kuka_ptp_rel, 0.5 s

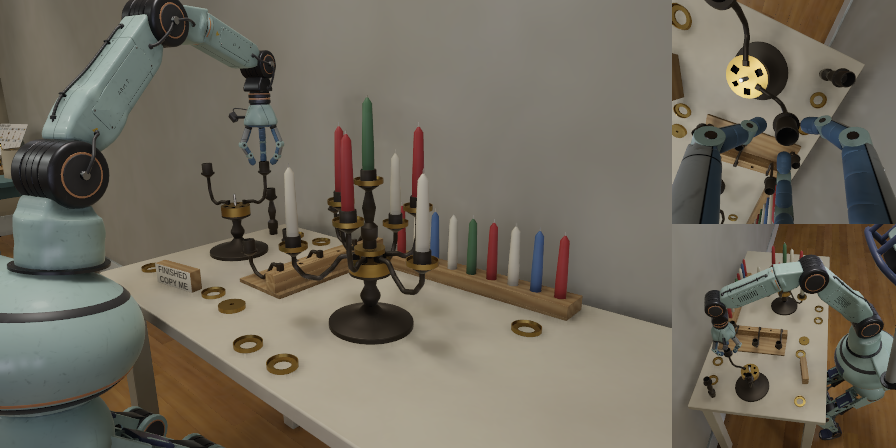R joints -3 27 72 0 71 26, 556 29 974, -2 0 -100, 92 -38 -2, 46, tips 0 -31 146, 26 15 147, -27 16 146. Torso joints 189. Base. Camera -556 -895 1172, 82 51 -26, 52 -85 -3

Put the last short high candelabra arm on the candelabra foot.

PTP_REL {A1 3.10, A2 -1.20, A3 -2.18, A4 0.31, A5 3.34, A6 13.77}
GRIP(46.2)
